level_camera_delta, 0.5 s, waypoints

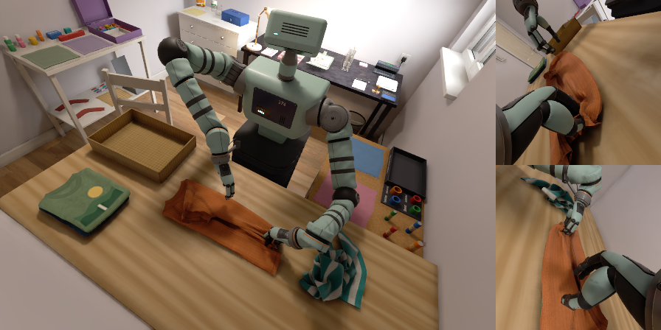R 10 702 487, 0 100 0, 35 0 -94, 40, tips 13 13 105, 18 66 105, 3 66 105. L 190 778 332, 0 100 0, 91 0 -42, 3, tips 13 -35 102, 17 -50 104, 3 -51 104. Base. Camera 794, 9 75 66, 99 -12 0

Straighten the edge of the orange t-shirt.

R500500500500500500501t500499501i500500500 L497501502500500500497t502488496i500510496m500505499 B500500500
